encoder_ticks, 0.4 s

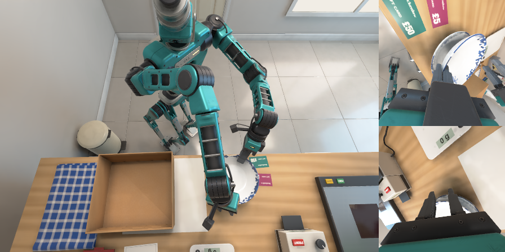R joints 129 -11 143 78 56 46 21, 610 -331 121, 41 -2 -91, -84 -41 -36, 32. L joints 75 -2 -59 65 -111 79 -102, 543 -136 94, 17 -51 -85, 27 -80 53, 6. Torso joints 175. Camera 492 -421 805, -27 31 -91, 72 69 2
3514,1917,3680,2935,2683,2574,2284,32,2902,2022,1380,2792,781,2952,882,6,175

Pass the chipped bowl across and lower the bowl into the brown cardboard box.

3599,1929,3626,3041,2827,2694,1973,32,2914,2043,1397,2863,767,2961,966,0,176
